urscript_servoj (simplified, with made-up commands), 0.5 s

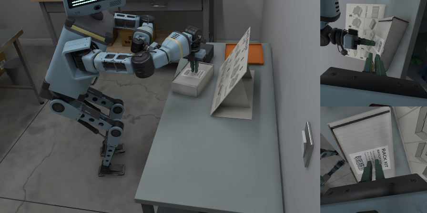R joints 128 35 -87 73 93 -96 -18, 627 -253 890, 0 2 -100, 83 -55 -1, 10. L joints 110 3 -90 111 3 -76 -8, 506 -172 922, 81 -53 -25, -21 14 -97, 8. Torso joints 305. Base. Camera 419 -1700 1832, 0 78 -62, 99 -8 -10
right: servoj([2.2340, 0.6181, -1.5158, 1.2774, 1.6154, -1.6736, -0.3204])
right: rq_move(232)
left: servoj([1.9209, 0.0527, -1.5766, 1.9454, 0.0568, -1.3312, -0.1409])
left: rq_move(236)
set_torso([0.305])
set_base([0.000, 0.000, 0.0000])

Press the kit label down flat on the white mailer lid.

right: servoj([2.2096, 0.6314, -1.5124, 1.3233, 1.6084, -1.6609, -0.2879])
left: servoj([1.9151, 0.0516, -1.5813, 1.9393, 0.0510, -1.3275, -0.1373])
left: rq_move(234)
set_torso([0.308])
set_base([0.000, 0.000, -0.0001])
